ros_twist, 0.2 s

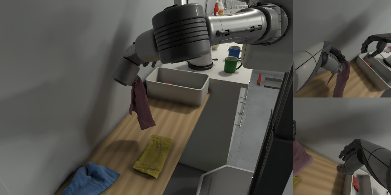R 552 57 348, 1 8 -100, 99 -12 0, 26, tips 15 30 134, 25 72 135, 6 71 135, -12 73 131. L 545 235 356, -20 -70 -68, -96 28 -1, 0, tips 18 -47 132, 26 -59 135, 7 -58 134, -11 -54 131. Camera 139 1014 818, 35 -77 -54, -92 -38 -6

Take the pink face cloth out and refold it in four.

right_twist: {linear: {x: -0.003, y: -0.017, z: -0.063}, angular: {x: 0.21, y: -0.02, z: 0.21}}
right_gripper: {position: 0.026}
right_thumb: {thumb_x: 0.000, thumb_y: 0.000, thumb_z: 0.000}
right_index: {index_x: 0.000, index_y: 0.000, index_z: 0.000}
right_middle: {middle_x: 0.000, middle_y: 0.000, middle_z: 0.000}
right_ring: {ring_x: 0.000, ring_y: 0.000, ring_z: 0.000}
left_twist: {linear: {x: 0.003, y: 0.049, z: 0.030}, angular: {x: 0.35, y: -0.11, z: -0.41}}
left_gripper: {position: 0.000}
left_thumb: {thumb_x: 0.000, thumb_y: 0.000, thumb_z: 0.000}
left_index: {index_x: 0.000, index_y: 0.000, index_z: 0.000}
left_middle: {middle_x: 0.000, middle_y: 0.000, middle_z: 0.000}
left_ring: {ring_x: 0.000, ring_y: 0.000, ring_z: 0.000}
